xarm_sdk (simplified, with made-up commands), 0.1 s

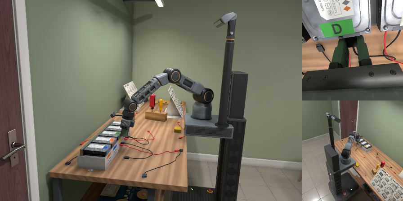R 552 340 100, 17 1 -98, 0 -100 -1, 20. Base. Camera 215 1671 598, 13 -97 -20, -99 -14 3
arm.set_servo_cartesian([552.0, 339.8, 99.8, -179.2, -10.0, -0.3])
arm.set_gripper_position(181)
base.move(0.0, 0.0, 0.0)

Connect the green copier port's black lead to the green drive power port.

arm.set_servo_cartesian([550.1, 339.5, 100.6, -179.4, -9.7, -0.3])
arm.set_gripper_position(316)
base.move(0.1, 0.0, 0.0)
